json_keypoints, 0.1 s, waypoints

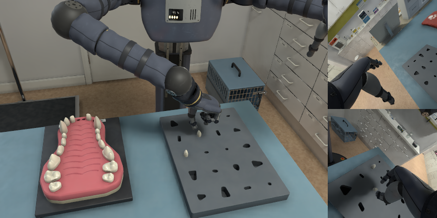R 463 22 78, -1 -1 -100, -41 91 0, 14, tips 15 26 125, 15 67 126, 7 43 74, -10 40 66, -22 39 60. L 546 274 324, 0 0 -100, -100 0 0, 96, tips 15 12 123, 21 -106 124, 4 -106 125, -13 -107 122, -28 -104 102. Base. Camera 1133 -159 682, -77 8 -63, 8 100 2
{"right": {"points": [464.0, 22.4, 197.7, 469.9, 5.9, 77.8, 456.0, 37.2, 77.6], "thumb": [15.0, 26.0, 124.6], "index": [15.1, 67.4, 125.8], "middle": [6.7, 43.0, 73.9], "ring": [-10.2, 40.2, 65.6], "little": [-21.6, 39.0, 59.7]}, "left": {"points": [545.9, 274.0, 444.4, 487.9, 273.9, 324.4, 603.9, 273.9, 324.3], "thumb": [15.1, 12.0, 123.1], "index": [21.1, -105.6, 124.2], "middle": [4.0, -106.2, 125.3], "ring": [-12.5, -106.9, 121.5], "little": [-28.1, -104.4, 102.2]}, "base": [0.0, 0.0, 0.000]}

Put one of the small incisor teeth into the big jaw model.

{"right": {"points": [463.6, 21.0, 196.7, 470.0, 4.6, 76.7, 455.6, 36.5, 76.7], "thumb": [15.2, 25.9, 124.6], "index": [14.7, 68.0, 125.7], "middle": [6.7, 43.1, 74.1], "ring": [-10.2, 40.1, 65.5], "little": [-21.3, 39.0, 59.8]}, "left": {"points": [546.1, 273.6, 444.1, 488.1, 273.5, 324.1, 604.1, 273.6, 324.1]}, "base": [0.1, 0.0, 0.000]}
